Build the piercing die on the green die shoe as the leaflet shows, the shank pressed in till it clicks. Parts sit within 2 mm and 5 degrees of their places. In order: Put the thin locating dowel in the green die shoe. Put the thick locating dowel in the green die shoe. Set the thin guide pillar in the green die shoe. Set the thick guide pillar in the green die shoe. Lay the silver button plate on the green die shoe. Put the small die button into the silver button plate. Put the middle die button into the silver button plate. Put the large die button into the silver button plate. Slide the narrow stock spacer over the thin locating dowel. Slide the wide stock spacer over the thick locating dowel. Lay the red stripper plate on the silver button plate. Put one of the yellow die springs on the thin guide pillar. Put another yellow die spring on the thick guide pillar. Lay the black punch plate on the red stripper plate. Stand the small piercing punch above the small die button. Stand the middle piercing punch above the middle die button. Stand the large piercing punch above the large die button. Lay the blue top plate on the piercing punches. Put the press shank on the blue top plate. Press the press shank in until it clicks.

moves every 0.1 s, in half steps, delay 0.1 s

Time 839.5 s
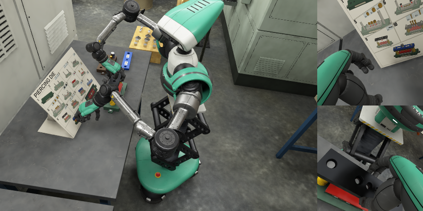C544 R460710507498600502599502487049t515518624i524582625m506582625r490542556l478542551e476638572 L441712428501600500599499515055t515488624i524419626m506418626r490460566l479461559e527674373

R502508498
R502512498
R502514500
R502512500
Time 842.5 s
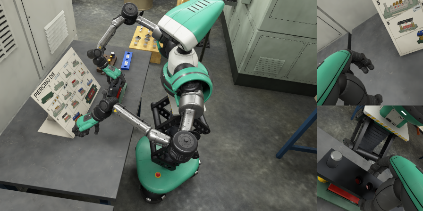C544 R460719507499600501599501487055t514514625i522584625m505584626r490543556l478542551e474642572 L444710403501600500599499515055t515488624i524419626m506418626r490460566l479461559e544670367

R500480500t501489500i501509500m501509500r500499505l501498505 L510504435
R500462502t500494500i501504500m501504500r500499504l501499504 L507502461
R496438516500496500500i501499500m501499500r500499507l501498504 L502500482
R492424533500494500500t500502500i501497500m500496500l500499505
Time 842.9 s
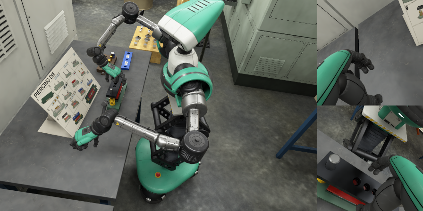C544 R460715507498600501599502487076t515503624i523594625m506594625r490541560l478540555e475640572 L447711389500600500599500515055t515488624i524419626m506418626r490460566l479461559e552668366

R486438563500488500500i501496500m500495500r500499505 L500500500
R479466588500484498500i500496500r500500502e525492545
R476492600500482496500i500497500r500500501e523502545
R476504600500482496500 L500498502
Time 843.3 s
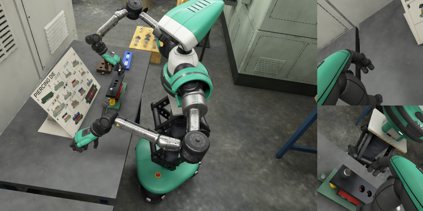C544 R457703519499600501600502495070t515505624i524590625m506589626r490540566l478539559e480637580 L447711388500600500599500515055t515488624i524419626m506418626r490460566l479461559e552668366

R473512602500482498500
R473514602502482498500
R475514602502482496500
R475514602502482496500e518512530
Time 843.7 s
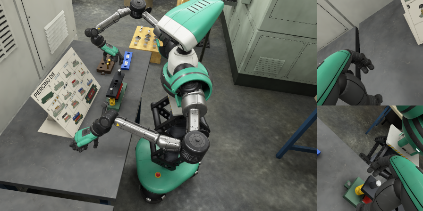C544 R452705541500600500600500508068t515505624i524589625m506588626r490540566l478539559e485640590 L447711388500600500599500515055t515488624i524419626m506418626r490460566l479461559e552668366

R475516602502480498500e519510528
R473516602500480498500e515512524
R473516602500482498500
R473516602502482498500
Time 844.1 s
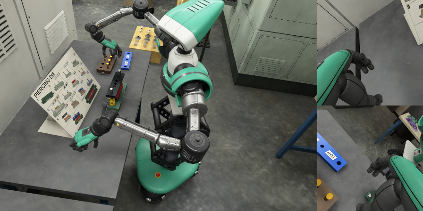C544 R447707563503600500597497522068t515505624i524589625m506588626r490540566l478539559e489643597 L447711388500600500599500515055t515488624i524419626m506418626r490460566l479461559e552668366

R475516602502482498500
R476522598502482498500e509508511
R480536584502484498500e501506504
R482548562502488498500
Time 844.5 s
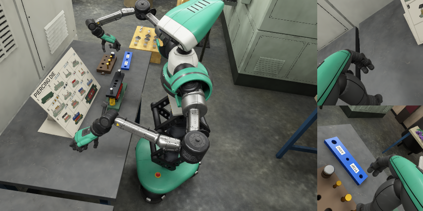C544 R443711584504600500594496535068t515505624i524589625m506588626r490540566l478539559e492646601 L447711388500600500599500515055t515488624i524419626m506418626r490460566l479461559e552668366

R492548535
R497540512
R500520502502498502500
R500506500
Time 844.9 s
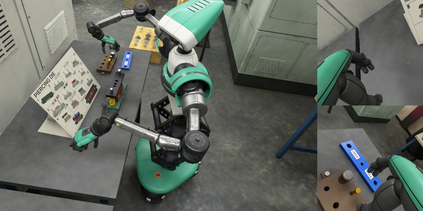C544 R440721593505600502592494540068t515505624i524589625m506588626r490540566l478539559e491649601 L447711388500600500599500515055t515488624i524419626m506418626r490460566l479461559e552668366

hold
hold
hold
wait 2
R498500500
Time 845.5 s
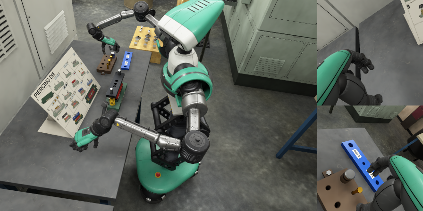C544 R440721593505600502591495540068t515505624i524589625m506588626r490540566l478539559e491649601 L447711388500600500599500515055t515488624i524419626m506418626r490460566l479461559e552668366

hold
hold
hold
R500518500t500507501i500495500m500495500
R498536500
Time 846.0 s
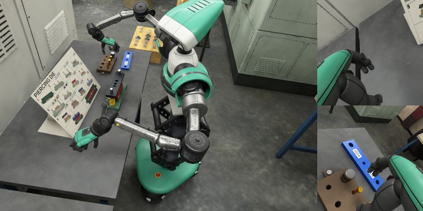C544 R440722593505600502591495540068t515505624i524588625m506588626r490540566l478539559e490649600 L447711388500600500599500515055t515488624i524419626m506418626r490460566l479461559e552668366

R498542500t500506500i500495500m500495500
R498534500t500503500i500495500m500495500e494522501
R500520500t500503500i500495500m500495500e498518504
Rt500504500i500495500m500495500e500508502
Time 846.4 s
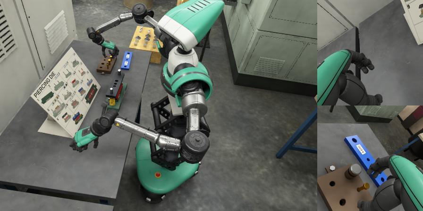C544 R440729593505600502591495540055t515512624i524583625m506583626r490540566l478539559e489653600 L447711388500600500599500515055t515488624i524419626m506418626r490460566l479461559e552668366

Ri500495500m500494500
Rt500504500i500495500m500494500
Rt500504500i500495500m500494500
Rt500504500i500495500m500494500
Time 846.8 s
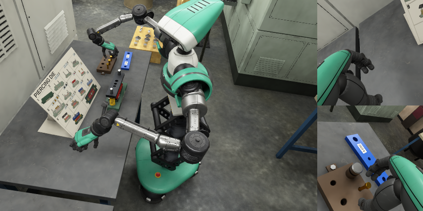C544 R440730593505600502591495540045t515516625i524576625m506575626r490540566l478539559e489653600 L447711388500600500599500515055t515488624i524419626m506418626r490460566l479461559e552668366

Rt500504500i500495500m500494500
Rt500504500i500495500m500494500
Rt500505500i500495500m500494500
Rt500505500i500495500m500494500
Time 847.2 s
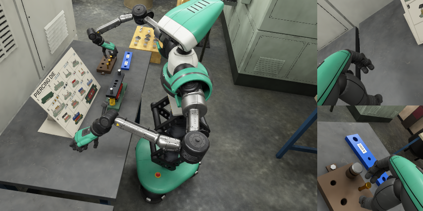C544 R440730593505600502591495540034t515520625i524570625m506568626r490540566l478539559e489653600 L447711388500600500599500515055t515488624i524419626m506418626r490460566l479461559e552668366

Rt499505500i500495500m500494500
Rt499505500i500495500m500494500
Rt500505500i500495500m500494500
Rt500506500i500495500m500494500
